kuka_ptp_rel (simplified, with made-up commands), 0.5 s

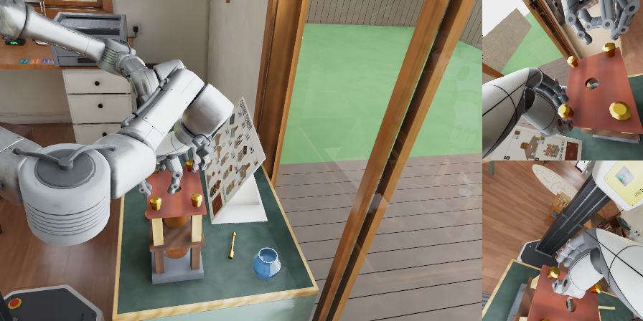R joints 64 50 -59 104 116 -102 -99, 519 -183 323, 0 1 -100, -98 21 0, 36, tips 14 25 134, 26 76 135, 6 77 135, -11 44 71. L joints 54 31 -59 108 51 -65 19, 607 -36 288, 0 0 -100, -50 87 0, 36, tips 14 -25 134, 26 -76 135, 7 -77 135, -11 -44 71. Torso joints 922. Base. Camera 518 -844 866, 23 79 -57, 97 -21 9

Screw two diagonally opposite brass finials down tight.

R: PTP_REL {A1 3.82, A2 -1.08, A3 -10.18, A4 0.00, A5 -1.47, A6 2.96, A7 -9.35}
R: GRIP(36.0)
L: PTP_REL {A1 0.08, A2 0.04, A3 0.06, A4 0.11, A5 0.07, A6 -0.11, A7 0.06}
L: GRIP(36.1)
SET_torso({t1 -1.1})
